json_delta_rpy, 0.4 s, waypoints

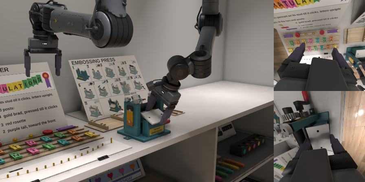R 129 -65 93, 46 1 -89, -89 0 -46, 71. L 400 246 253, 10 0 -99, -29 -96 -3, 94. Base. Camera -635 790 413, 70 -69 -20, -70 -71 1

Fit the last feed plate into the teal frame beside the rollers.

{"right": {"position": {"x": 2.2, "y": -0.1, "z": 4.0}, "rotation": {"roll": 0.2, "pitch": -7.4, "yaw": 0.0}}, "left": {"position": {"x": 0.2, "y": 0.1, "z": 0.1}}}
